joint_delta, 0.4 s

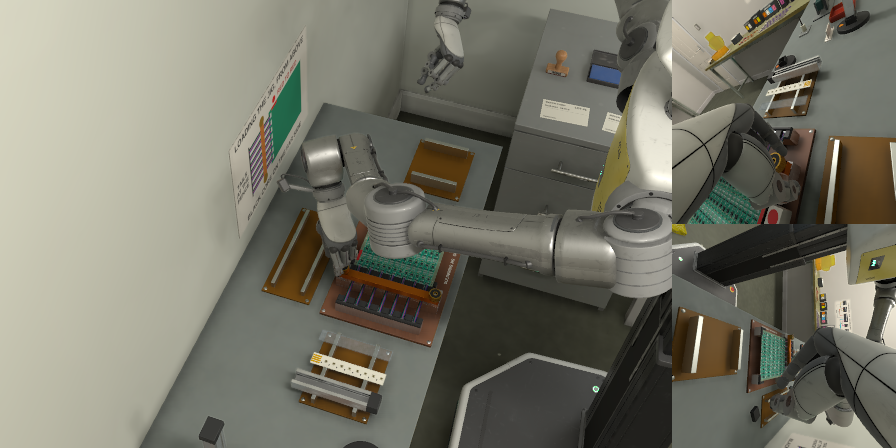R joints 31 87 -45 97 142 -68 -147, 513 -426 211, 48 43 -77, -67 74 -1, 3, tips 16 37 135, 17 65 136, 7 47 80, -11 43 71. L joints 74 7 -92 58 92 -103 -166, 602 28 69, -1 0 -100, 61 -79 -1, 21, tips 15 -26 134, 16 -79 136, 7 -47 79, -11 -44 71. Torso joints 820. Base. Camera 318 1043 1465, 17 -62 -77, -96 -28 1

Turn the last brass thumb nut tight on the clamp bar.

R499501500501501500499501t500500500i500500500m500500499r500500499 L499407546269532484518497t500500500i499506500m500500501r500500500 B500500500
